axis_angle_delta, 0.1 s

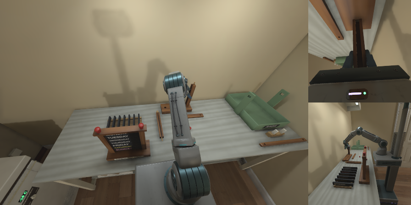R 669 -287 168, -2 -65 -76, 100 -3 0, 32. Base. Camera 4 139 799, 70 -10 -71, -14 -99 0

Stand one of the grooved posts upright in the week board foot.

position: 0.0 0.1 -0.4; gripper: 0.0
base: 0.0 0.0 0.0
